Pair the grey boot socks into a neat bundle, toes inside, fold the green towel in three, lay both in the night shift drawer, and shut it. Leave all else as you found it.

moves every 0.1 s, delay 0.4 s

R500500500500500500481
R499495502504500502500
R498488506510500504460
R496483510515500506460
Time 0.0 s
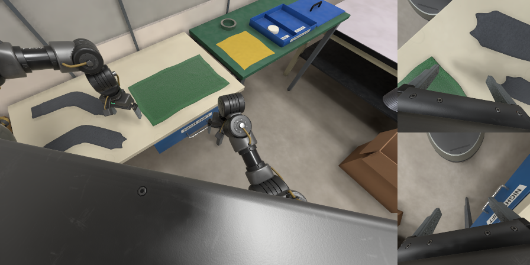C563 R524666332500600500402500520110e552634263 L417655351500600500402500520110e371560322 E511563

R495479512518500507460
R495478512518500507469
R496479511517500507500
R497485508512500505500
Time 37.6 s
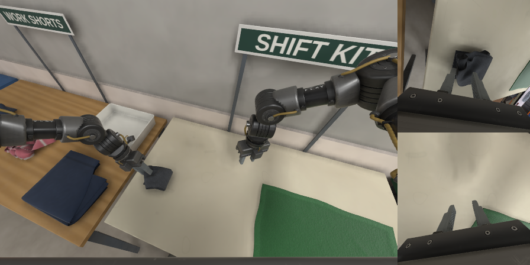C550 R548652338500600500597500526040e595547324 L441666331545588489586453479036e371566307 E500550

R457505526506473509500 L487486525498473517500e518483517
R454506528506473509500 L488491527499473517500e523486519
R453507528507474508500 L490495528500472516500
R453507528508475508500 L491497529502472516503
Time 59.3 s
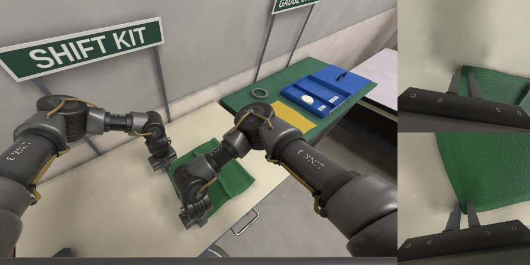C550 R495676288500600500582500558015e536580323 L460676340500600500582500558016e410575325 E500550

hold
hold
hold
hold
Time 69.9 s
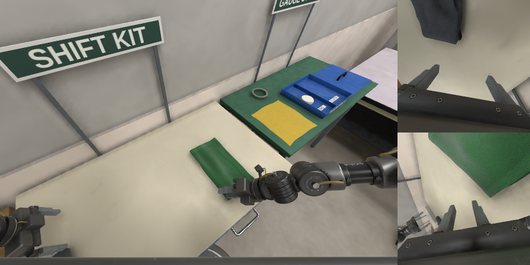C550 R520658305430569516568572490038e628586294 L384651272523595520439498579110e339545219 E500550

R495505497 L501503477
L501501491
hold
hold
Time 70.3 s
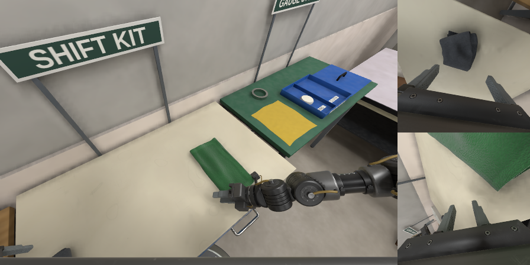C550 R515660302426565518563576486038e626593292 L378653249524595521434500575110e345537200 E500550

hold
L499516501
L499533502
L501542504
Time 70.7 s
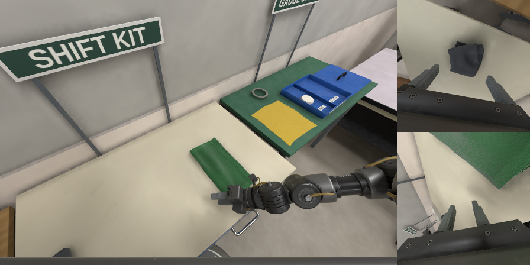C550 R513661301425564517563577485038e625594292 L378654242524595521434500575110e347536196 E500550

L502541506e483530542
L503533506500500501500e482520562
L504524504e485516561
L505514501e493512537
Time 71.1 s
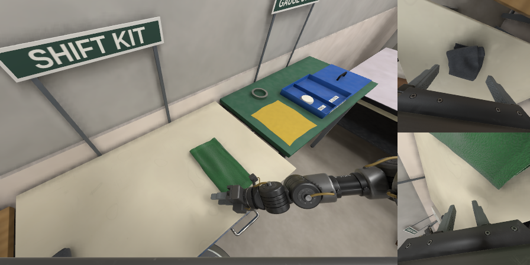C550 R513661302425564518563577485038e625594292 L377660243524595520434500575110e344541200 E500550

hold
hold
L500499499500500500460
L500500500500500500460
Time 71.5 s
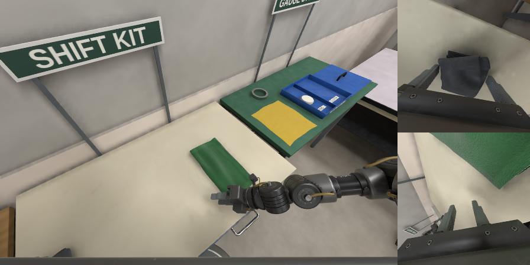C550 R513661301426564518563577485038e626594292 L379675245523595520434500575110e339551221 E500550

L500500501500500500460
hold
L500500500500500500460
L500500500500500500490
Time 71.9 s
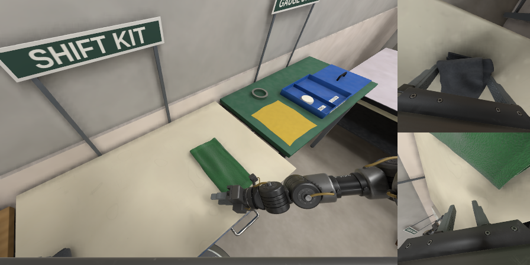C550 R513661302425564518563577485038e625594292 L379676245523595520434500575110e338552225 E500550

L500500500500500500490
L500500500500500500490
L500500500500500500490
L500500500500500500490
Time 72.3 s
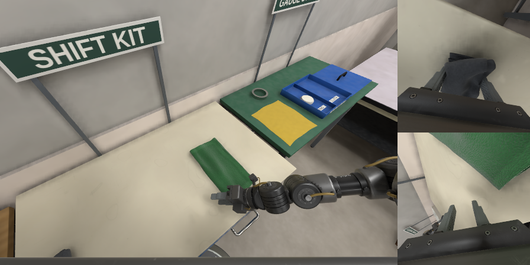C550 R513661301425564517563577485038e625594292 L379676245523595520434500575066e338552224 E500550

L500500500500500500490
L500500500500500500490
L500500500500500500490
L500499500500500500490
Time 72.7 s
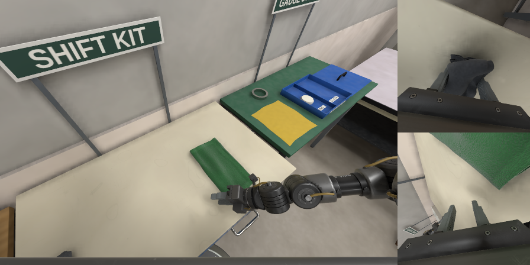C550 R513661301425564517563577485038e625594292 L379676245523595520434500575052e338552224 E500550

L500499500500500500490
L500500500500500500490
L500500500500500500490
L500500500500500500490
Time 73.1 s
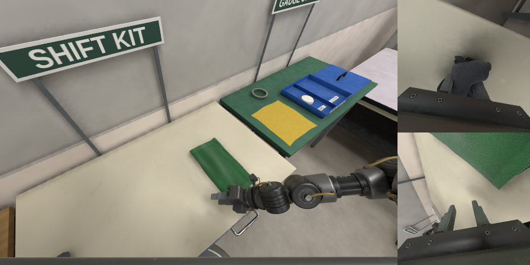C550 R513661301425564517563577485038e625594292 L379676245523595520434500575035e338552224 E500550

L500500500500500500490
L500501499500500500490
L500500499500500500491
L500500500500500500491
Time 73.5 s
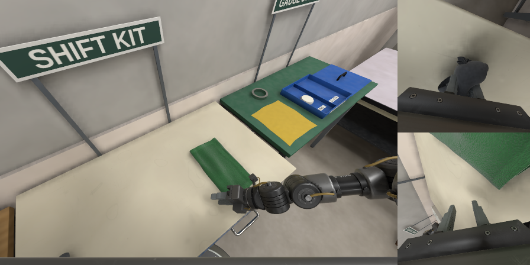C550 R513661301425564517563577485038e625594292 L379676245523595520434500575020e338552224 E500550

L500501500500500500491
hold
L500500500
hold
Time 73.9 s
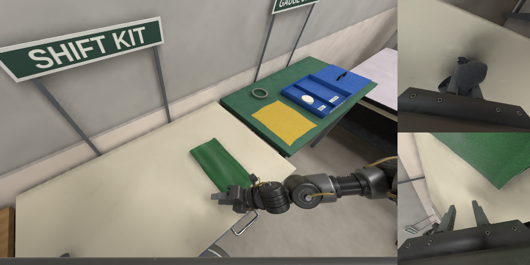C550 R513661301425564517563577485038e625594292 L379676245523595520434500575018e338552224 E500550

hold
L501484504500502501500
L503468511499504503500
L506459524498507506500
L510461538497510508500
L512468550496512509500
